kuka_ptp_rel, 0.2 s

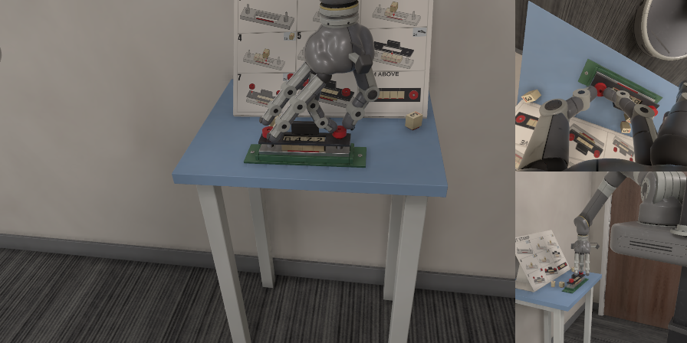R joints 49 65 27 89 -55 43 -137, 568 -290 82, 0 0 -100, -59 80 0, 10, tips 0 -19 176, 30 126 155, 0 14 177, -30 126 155. Torso joints 922. Base. Camera -114 -489 477, 72 40 -57, 42 -90 -11

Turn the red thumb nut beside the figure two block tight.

PTP_REL {A1 -2.14, A2 -0.71, A3 -3.02, A4 -0.16, A5 4.89, A6 -1.62, A7 17.33}
GRIP(7.2)
SET_thumb({thumb_x 0.0, thumb_y 1.0, thumb_z -0.8})
